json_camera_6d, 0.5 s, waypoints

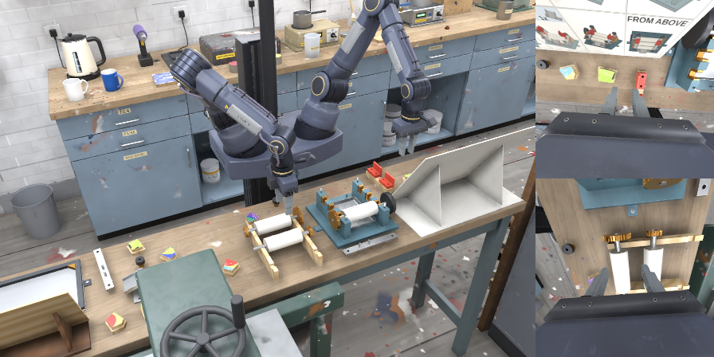R 49 79 1377, 5 82 57, 38 51 -77, 59. L 469 -95 1525, 5 82 57, -93 25 -28, 24. Base. Camera 964, -5 -82 -57
{"right": {"position": [0.049, 0.079, 1.377], "rotation": [0.924, -0.254, 0.285, 0.378, 0.509, -0.773], "gripper": 0.059}, "left": {"position": [0.469, -0.095, 1.525], "rotation": [0.374, 0.512, -0.773, -0.926, 0.249, -0.284], "gripper": 0.024}, "base": [0.000, 0.000, 0.000]}

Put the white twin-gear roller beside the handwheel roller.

{"right": {"position": [0.012, 0.095, 1.384], "rotation": [0.921, -0.257, 0.291, 0.385, 0.508, -0.771], "gripper": 0.059}, "left": {"position": [0.468, -0.095, 1.525], "rotation": [0.374, 0.512, -0.773, -0.926, 0.250, -0.283], "gripper": 0.024}, "base": [0.000, 0.000, 0.000]}
